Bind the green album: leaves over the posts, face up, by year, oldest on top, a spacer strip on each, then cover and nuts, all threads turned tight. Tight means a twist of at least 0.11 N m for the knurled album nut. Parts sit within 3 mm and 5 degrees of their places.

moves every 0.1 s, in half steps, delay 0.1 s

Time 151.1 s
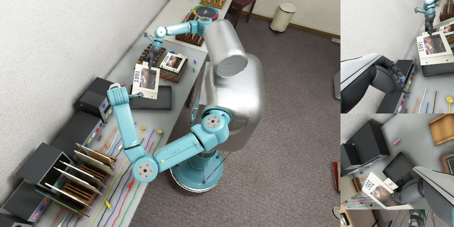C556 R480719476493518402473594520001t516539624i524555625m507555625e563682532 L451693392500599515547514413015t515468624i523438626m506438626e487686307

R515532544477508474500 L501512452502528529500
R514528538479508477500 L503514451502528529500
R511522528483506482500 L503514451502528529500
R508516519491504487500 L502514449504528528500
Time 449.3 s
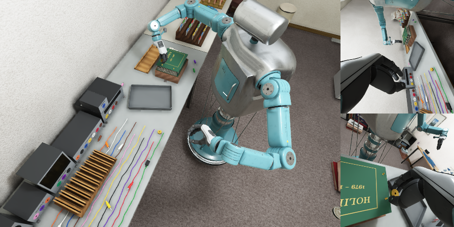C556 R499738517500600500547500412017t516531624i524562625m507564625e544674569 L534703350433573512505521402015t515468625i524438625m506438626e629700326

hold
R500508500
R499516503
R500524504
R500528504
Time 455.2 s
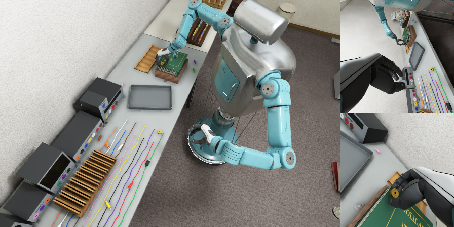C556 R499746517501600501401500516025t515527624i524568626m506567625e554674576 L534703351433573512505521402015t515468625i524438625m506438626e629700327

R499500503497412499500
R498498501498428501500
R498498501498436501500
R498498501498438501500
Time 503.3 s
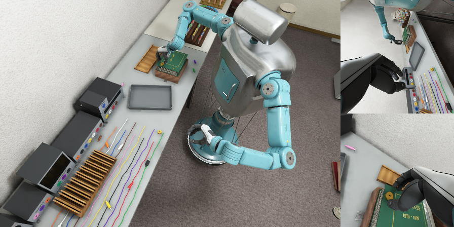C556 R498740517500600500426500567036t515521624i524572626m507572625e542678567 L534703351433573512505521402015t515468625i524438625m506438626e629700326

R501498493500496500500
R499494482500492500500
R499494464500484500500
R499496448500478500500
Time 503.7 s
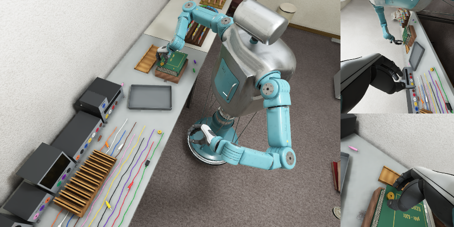C556 R498740515500600500423500564036t515521624i524572626m507572625e541678567 L534703351433573512505521402015t515468625i524438625m506438626e629700326

R499502430500470500500
R498508417500464500500e463512461
R500516411500460500500e463512456
R498520412500460500500
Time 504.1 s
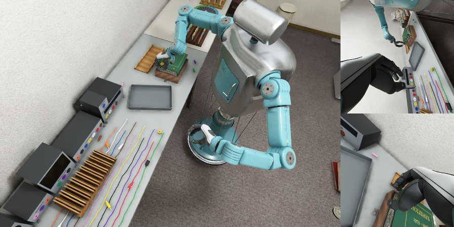C556 R498741499500600501410500544036t515521624i524572626m507572625e535681560 L534703351433573512505521402015t515468625i524438625m506438626e629700326

R498522412499460498500
R499522410497460499500
R499522410498460501500
R500522411500460500500e472512449
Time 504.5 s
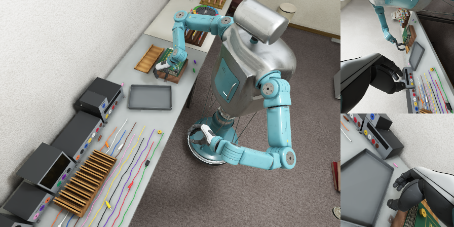C556 R497745480500600500401500516036t515521624i524572626m507572625e528685550 L534704351433573512505521402015t515468625i524438625m506438626e629700327

R500522411500460500500e474510448
R498522412498460501500e479510448
R498522412498460501500
R498520412498460501500
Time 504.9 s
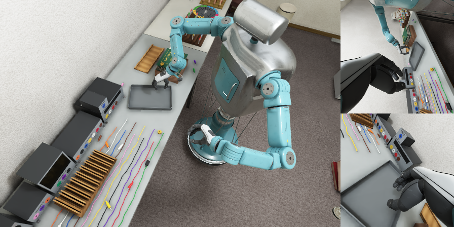C556 R497750461500600501401500486036t515521624i524572626m507572625e523687538 L534703351433573512505521402015t515468625i524438625m506438626e629700327

R500522411499460498500
R500522411499460498500
R500520411498460501500e486504441
R498520412498460501500e489502438
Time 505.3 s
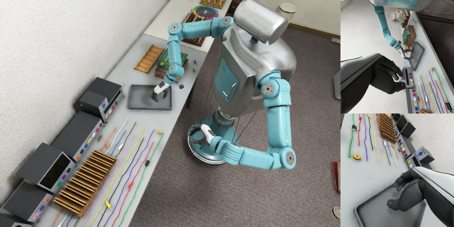C556 R497755442501600501410501457036t515521624i524572626m507572625e519690526 L534704351433573512505521402015t515468625i524438625m506438626e629700327

R497520411498460501500e493504436
R499522410498460501500e495504432
R500522411498460501500
R498522412500462500500
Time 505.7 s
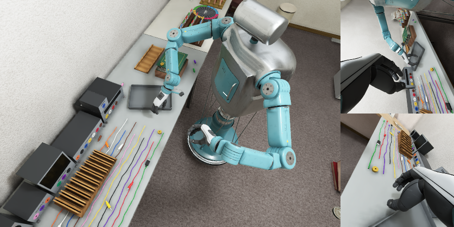C556 R497759423500600500426500433036t515521624i524572626m507572625e517691512 L534704351433573512505521402015t515468625i524438625m506438626e629700326

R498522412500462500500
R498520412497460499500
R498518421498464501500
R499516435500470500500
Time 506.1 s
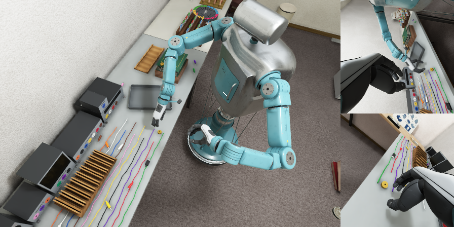C556 R496764404501600500448500414036t515521624i524572626m507572625e519692495 L534703351433573512505521402015t515468625i524438625m506438626e629700326

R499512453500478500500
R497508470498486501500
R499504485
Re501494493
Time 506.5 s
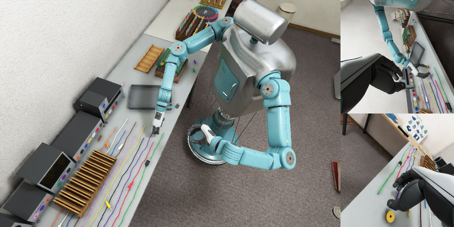C556 R496766395501600500461500408036t515521624i524572626m507572625e523693483 L534703351433573512505521402015t515468625i524438625m506438626e629700326

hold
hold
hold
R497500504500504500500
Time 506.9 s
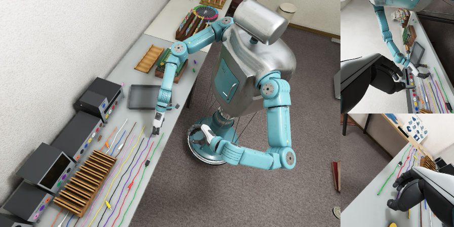C556 R496766395500600500461500408036t515521624i524572626m507572625e523692482 L534703351433573512505521402015t515468625i524438625m506438626e629700326

R498500508500510500500
R497500511500518500500
R495500516500526500500
R493498520500532500500
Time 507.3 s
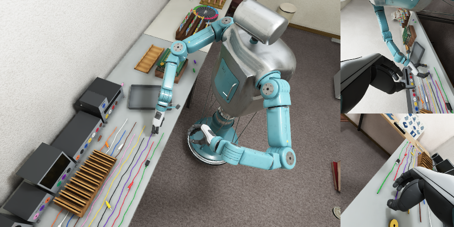C556 R496766396500600500452500412036t515521624i524572626m507572625e523692483 L534703351433573512505521402015t515468625i524438625m506438626e629700326

R492498523500538500500
R494500522500540500500
R492500523501540502500
R494500522500540500500
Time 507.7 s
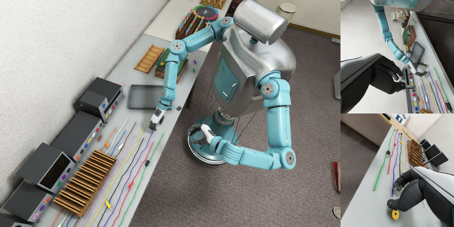C556 R494766401500600500430500428036t515521624i524572626m507572625e522693487 L534703351433573512505521402015t515468625i524438625m506438626e629700326

R494500522500540500500e503502501
R493500524500540500500
R492498523500540500500
R492502523502540499500
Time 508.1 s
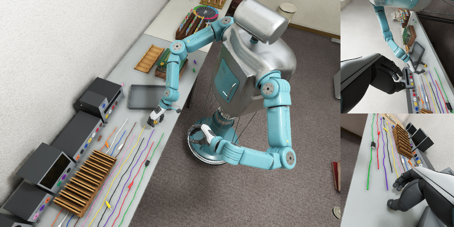C556 R492766406500600499412500452036t515521624i524572626m507572625e522694488 L534703351433573512505521402015t515468625i524438625m506438626e629700327

R494500522502538499500
R495500521501536502500
R495500516501530502500
R495500512500522500500
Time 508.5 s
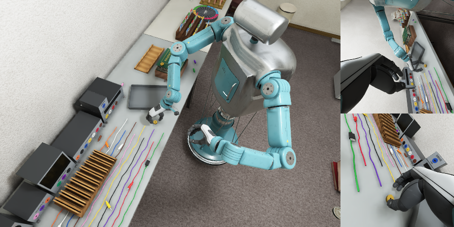C556 R491766411500600500402500478036t515521624i524572626m507572625e523696487 L534704351433573512505521402015t515468625i524438625m506438626e629700327

R496500509500514500500
R498500505500508500500
hold
hold
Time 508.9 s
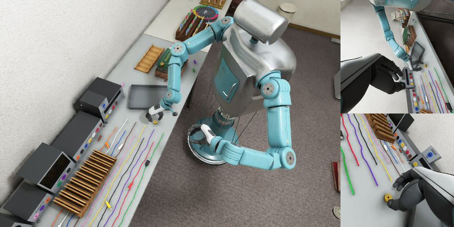C556 R490766412500600500401500487036t515521624i524572626m507572625e524697486 L534703351433573512505521402015t515468625i524438625m506438626e629700327

R500508500e498496496
R499518503
R499524503
R499528503502500499500
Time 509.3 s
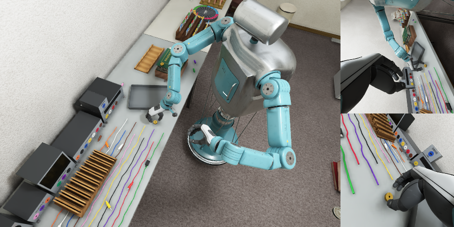C556 R490768413500600500401500487036t515521624i524572626m507572625e524697485 L534704351433573512505521402015t515468625i524438625m506438626e629700327

R501528502
R500526500
R500518500
R500512500
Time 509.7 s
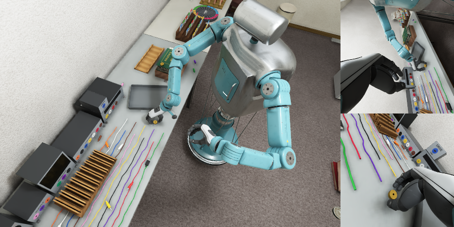C556 R490774413500600501401500487036t515521624i524572626m507572625e526700484 L534703351433573512505521402015t515468625i524438625m506438626e629700327

hold
R500502500
Rt500502500i500497500m500497500
Rt500505500i500495500m500495500
Ri500494500m500495500
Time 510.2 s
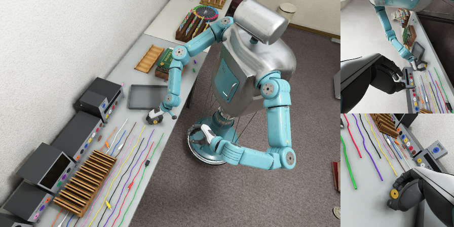C556 R490775413500600501401500487034t515522624i524571626m507571626e526701484 L534703351433573512505521402015t515468625i524438625m506438626e629700327

Rt500504500i500494500m500494500
Rt500504500i500494500m500494500
Ri500494500m500494500
Rt500504500i500494500m500494500
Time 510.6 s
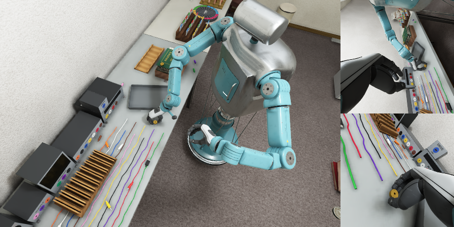C556 R490775413500600501401500487022t515527624i524564626m507564626e526701484 L534703351433573512505521402015t515468625i524438625m506438626e629700327

Rt500499500i500494499m500499499
Rt500502499i500498499m500498499
Rt501507498i499498499m500497498
Rt501513497i499497499m499495498
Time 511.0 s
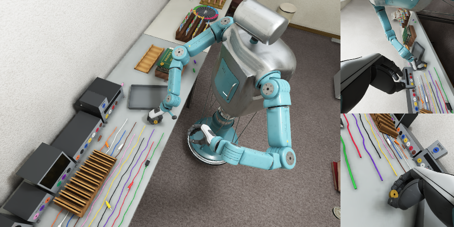C556 R490775413500600501401500487020t515526624i524560625m507562625e526701484 L534703351433573512505521402015t515468625i524438625m506438626e629700327

Ri499496499
hold
Rt501510498i499495498m500495498
hold
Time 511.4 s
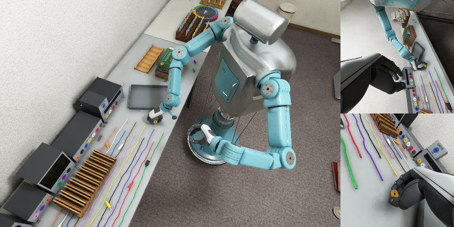C556 R490775413500600501401500487018t515528624i524561625m506562625e526701484 L534703351433573512505521402015t515468625i524438625m506438626e629700327

hold
R500492500t501511497m500494498
R500484500
R499474503500498500500
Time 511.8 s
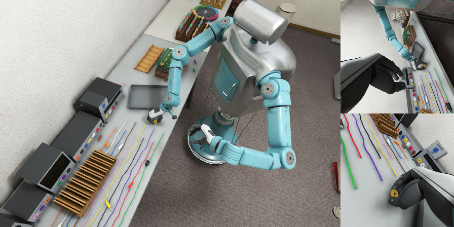C556 R490774413500600501401500487017t515528624i524561625m506561625e526701484 L534703351433573512505521402015t515468625i524438625m506438626e629700327

R500468509500494500500i499494499
R502464521500488500500
R505464534500482500500e471472556
R506468549500474500500e470470575
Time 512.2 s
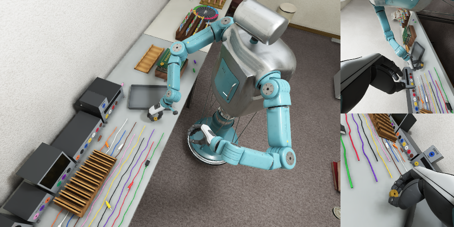C556 R490767416500600501402500481017t515529624i524561626m506561625e523697489 L534703351433573512505521402015t515468625i524438625m506438626e629700327

R506474562499468498500e475472589
R508480569499464498500e482474596
R509482572500462500500e489472597
R509482572502462499500
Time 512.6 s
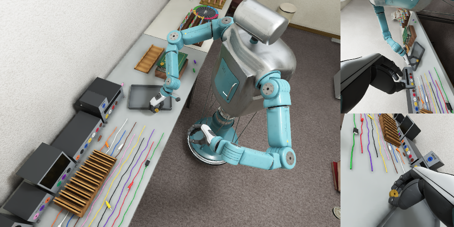C556 R492762429500600500409500458017t515529624i524561626m506561625e518691507 L534703351433573512505521402015t515468625i524438625m506438626e629700327

R509480570502462499500
R509480570499462498500
R509480570499462498500
R507480571500462500500
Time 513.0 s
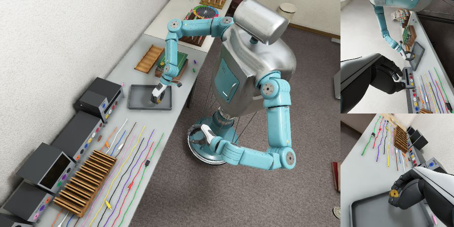C556 R494758444500600500425500434017t515529624i524561626m506561625e518685527 L534703351433573512505521402015t515468625i524438625m506438626e629700327

R509482572502464499500e518454572
R509482572502464499500
R509480570501462497500
R509480570501460497500
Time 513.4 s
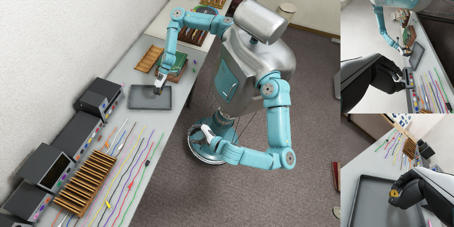C556 R496754460500600500445500416017t515529624i524561626m506561625e522676543 L534704351433573512505521402015t515468625i524438625m506438626e629700326

R507482571500462500500
R507482571500462500500e535476552
R508480573502462499500e539494552
R509480572502462499500e539500547
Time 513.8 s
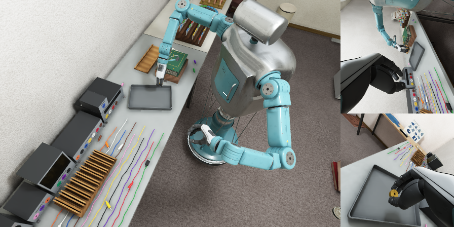C556 R498749475500600500471500404017t515529624i524561626m506561625e529668555 L534704351433573512505521402015t515468625i524438625m506438626e629700326

R509482570500460500500
R510482569500460500500
R510480569500460500500
R509480570500460500500
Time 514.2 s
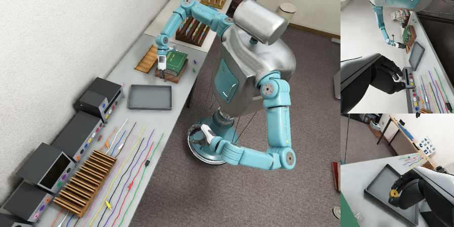C556 R500745490500600500498500400017t515529624i524561626m506561625e538669564 L534703351433573512505521402015t515468625i524438625m506438626e629700326

R509480570500462500500
R509482570502462499500
R509482570502462499500
R507484564502466499500
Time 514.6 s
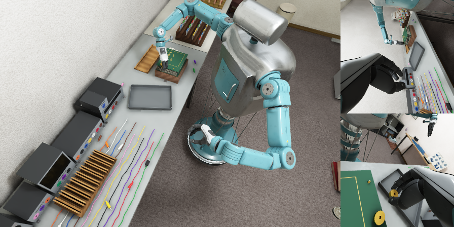C556 R502741505500600500526500404017t515529624i524561626m506561625e544670570 L534703351433573512505521402015t515468625i524438625m506438626e629700326

R506486553500470500500
R505490538502478499500
R502494524502486499500
R499496512
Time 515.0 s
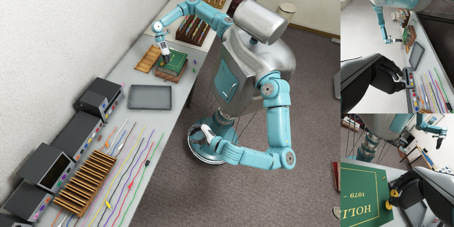C556 R503738516500600500544500410017t515529624i524561626m506561625e546670571 L534703351433573512505521402015t515468625i524438625m506438626e629700326

hold
hold
hold
B497503500
B488512500
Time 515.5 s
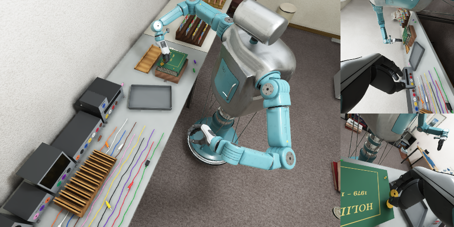C556 R503738517500600500546500411017t515529624i524561626m506561625e546669571 L534703351433573512505521402015t515468625i524438625m506438626e629700326

B478522500
B473528500
B475526500
B484516500
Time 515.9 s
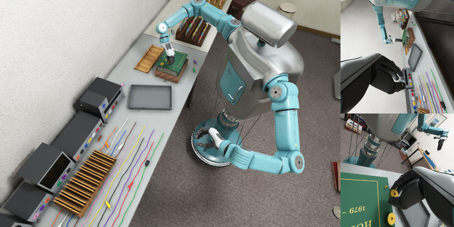C556 R514738511500600500546500411017t515529624i524561626m506561625e556669566 L545703345433573512505521402015t515468625i524438625m506438626e639700321

hold
hold
hold
hold
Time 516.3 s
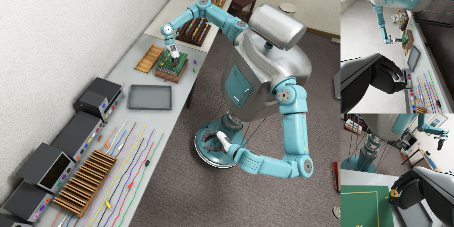C556 R518738509500600500546500411017t515529624i524561626m506561625e562669563 L550703343433573512505521402015t515468625i524438625m506438626e644700318

R504498498
hold
hold
hold
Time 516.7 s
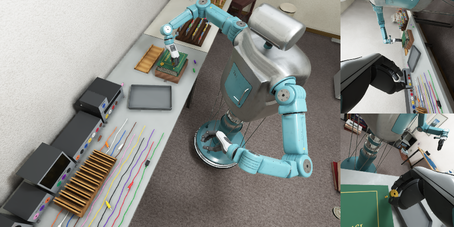C556 R518738509500600500546500411017t515529624i524561626m506561625e561669563 L549703343433573512505521402015t515468625i524438625m506438626e644700319

hold
R502506499
R502514499
R504524498
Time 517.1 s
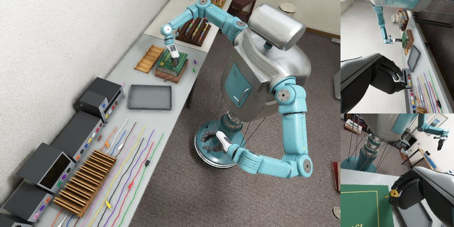C556 R519738509500600500546500411017t515529624i524561626m506561625e561670563 L549703343433573512505521402015t515468625i524438625m506438626e644700319

R504528498i499493497m500495498
R502524499
R500518500
R500514500
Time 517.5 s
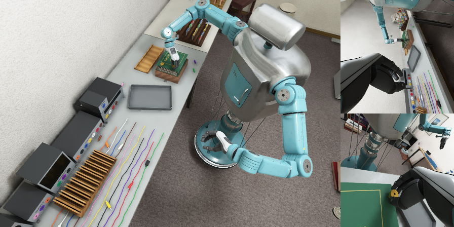C556 R519744508500600500546500411017t515528624i524560625m507561625e561671563 L549703343433573512505521402015t515468625i524438625m506438626e644700319

R502510499
R499508498
R500506500500502500500
R500504500500518500500
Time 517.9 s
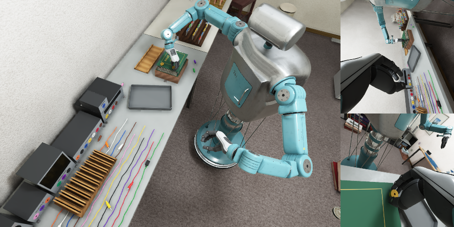C556 R519746508500600500546500411017t514528624i524560625m507561625e560671562 L549703343433573512505521402015t515468625i524438625m506438626e644700319

R500502500500536500500
R500502500500558500500t503512497i499495499
R500502500500576500500
R500502500500584500500
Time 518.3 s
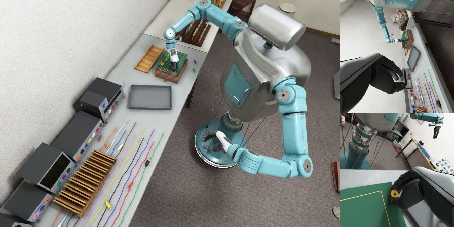C556 R519746508500600500522500403017t514528624i524560625m507561625e565671566 L549703343433573512505521402015t515468625i524438625m506438626e644700319

R500502500500586500500
R500502500500580500500
R501502502500572500500
R501502502500568500500
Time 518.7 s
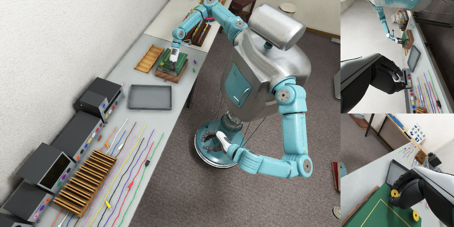C556 R519746508500600501463501407017t514528624i524560625m507561625e577671572 L550703343433573512505521402015t515468625i524438625m506438626e644700319

R501502502500566500500
R502502499500564500500
R502504499500566500500
R502504499500570500500
